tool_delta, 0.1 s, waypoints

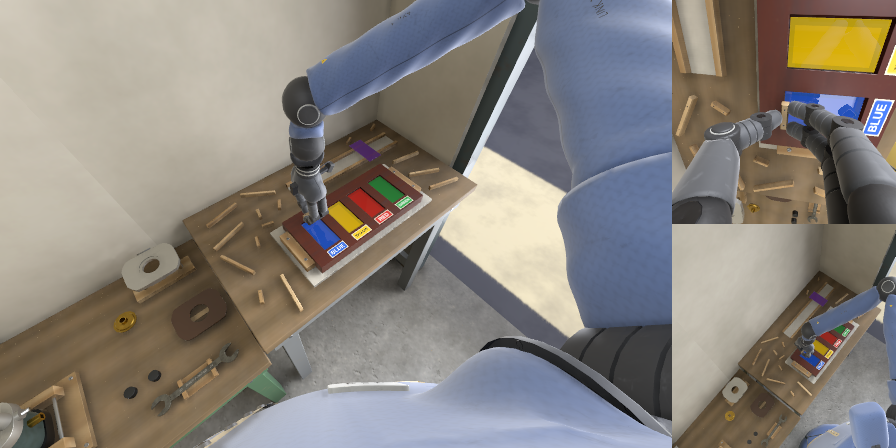R -83 657 534, -7 99 8, 63 11 -77, 5, tips 0 -14 176, 15 14 178, -15 14 178. Base. Head -13 53. Camera 743, 0 80 60, 100 0 0

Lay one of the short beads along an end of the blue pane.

R500500503501500500495t500509496i500494498m500493498 B500500500 E500499
